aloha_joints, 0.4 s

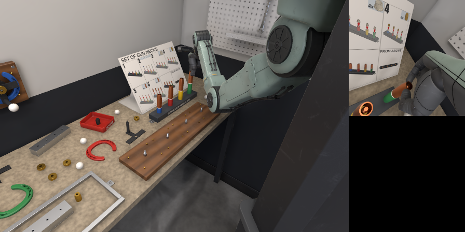R joints -4 40 80 -8 -83 11, 809 43 150, 1 0 -100, 99 -15 1, 7, tips 21 37 129, 24 73 131, 8 54 76, -14 52 67. Torso joints 680. Base. Camera -289 299 644, 81 -13 -57, -12 -99 5
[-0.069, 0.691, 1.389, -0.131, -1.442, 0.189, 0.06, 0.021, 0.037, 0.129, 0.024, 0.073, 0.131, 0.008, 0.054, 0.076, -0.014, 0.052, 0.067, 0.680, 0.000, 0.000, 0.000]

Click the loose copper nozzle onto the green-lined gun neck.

[-0.070, 0.693, 1.387, -0.132, -1.443, 0.191, 0.07, 0.021, 0.036, 0.129, 0.024, 0.074, 0.131, 0.008, 0.054, 0.076, -0.014, 0.052, 0.067, 0.680, 0.000, 0.000, 0.000]
